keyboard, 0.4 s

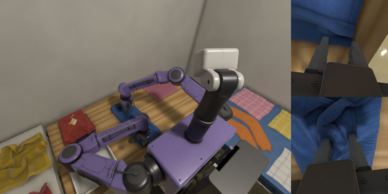R -128 835 652, 0 100 0, 68 0 73, 33. L -12 817 394, 0 100 -1, 66 -1 -75, 38. Base. Camera 865, 1 73 68, 100 -1 0

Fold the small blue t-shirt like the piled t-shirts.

R> d2 w2 x13
